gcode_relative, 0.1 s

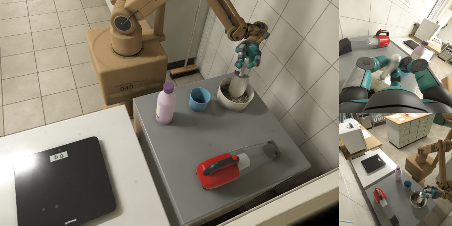R 449 378 209, 65 -76 -6, -76 -63 -16, 19, tips 0 -27 119, 14 8 115, -14 8 115. Camera 949 -234 858, -47 29 -83, 38 92 10

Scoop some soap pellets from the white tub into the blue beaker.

G91 G1 X2.5 Y-1.4 Z0.3 A0.5 B1.2 C0.0 S3.9
